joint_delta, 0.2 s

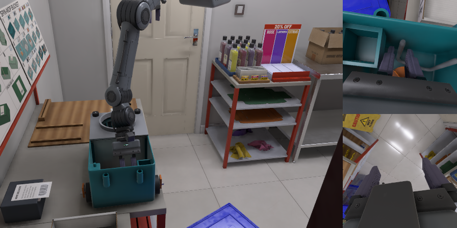R joints 101 49 -118 95 -70 6 135, 502 -329 388, 0 0 -100, 0 -100 0, 94. L joints -4 72 -87 55 -23 -10 37, -90 779 102, -40 43 -81, 77 63 -5, 26. Torso joints 754. Base. Camera -586 1430 795, 41 -78 -48, -88 -48 4

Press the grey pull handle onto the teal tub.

L494462498437513517491474
